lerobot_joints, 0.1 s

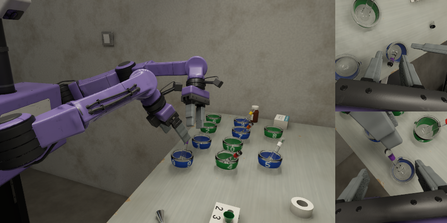R joints 102 9 95 76 64 79 -2, 585 117 119, 40 41 -82, 76 -65 4, 94. L joints 113 34 74 60 106 95 -41, 641 165 138, 9 -52 -85, -61 -70 37, 36. Torso joints 552. Camera 734 -602 429, -23 92 -31, 97 24 1
{"right_j1.pos": 102.3, "right_j2.pos": 9.4, "right_j3.pos": 94.6, "right_j4.pos": 76.5, "right_j5.pos": 64.3, "right_j6.pos": 79.0, "right_j7.pos": -2.1, "right_grip.pos": 100, "left_j1.pos": 113.4, "left_j2.pos": 33.8, "left_j3.pos": 73.9, "left_j4.pos": 59.6, "left_j5.pos": 106.0, "left_j6.pos": 95.0, "left_j7.pos": -41.4, "left_grip.pos": 38, "t1.pos": 552.3}

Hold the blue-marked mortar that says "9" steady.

{"right_j1.pos": 104.9, "right_j2.pos": 4.6, "right_j3.pos": 93.5, "right_j4.pos": 61.8, "right_j5.pos": 72.9, "right_j6.pos": 88.3, "right_j7.pos": -22.6, "right_grip.pos": 100, "left_j1.pos": 112.1, "left_j2.pos": 33.8, "left_j3.pos": 73.7, "left_j4.pos": 54.8, "left_j5.pos": 108.9, "left_j6.pos": 105.0, "left_j7.pos": -49.2, "left_grip.pos": 38, "t1.pos": 552.3}
